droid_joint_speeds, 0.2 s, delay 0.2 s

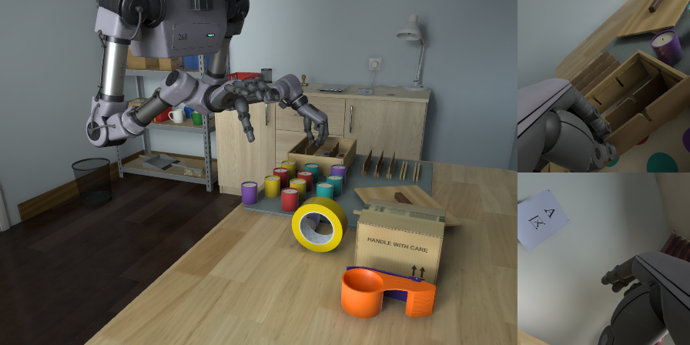R joints -17 9 140 146 36 -149, 475 -245 295, 80 -29 -53, 53 -7 84, 96, tips 15 -12 123, 26 105 124, 5 106 125, -16 106 122, -40 102 103. L joints -26 2 130 -7 -65 12, 336 302 83, 4 4 -100, -99 -17 -4, 0, tips 15 -41 124, 21 -53 125, 5 -53 125, -12 -43 56, -28 -40 51. Torso joints 459. Base. Camera 979 -981 496, -54 77 -35, 82 57 -2

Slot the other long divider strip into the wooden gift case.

[0.00, 0.00, 0.00, 0.00, 0.00, 0.00, 0.00, 0.000, 0.000, 0.000, 0.000, 0.000, 0.000, 0.000, 0.000, 0.000, 0.000, 0.000, 0.000, 0.000, 0.000, 0.000, 0.01, -0.03, -0.04, -0.01, 0.03, -0.01, 1.00, 0.000, 0.000, 0.000, 0.000, 0.000, 0.000, 0.000, 0.000, 0.000, 0.000, 0.000, 0.000, 0.000, 0.000, 0.000, 0.000, 0.000, 0.000, 0.00]
